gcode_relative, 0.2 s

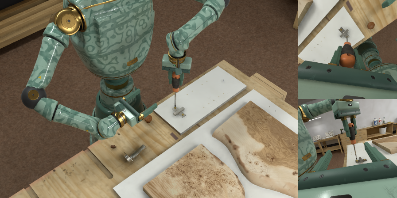R 394 -127 1062, 0 99 10, 100 0 1, 96. L 418 15 1089, 1 0 -100, -79 -61 -1, 31. Base. Camera 1263 -820 2274, -52 43 -74, 64 76 -1

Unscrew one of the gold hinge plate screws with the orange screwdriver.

T2 G91 G1 X-1.5 Y0.5 Z-0.9 A0.1 B0.0 C-22.0 S22.1
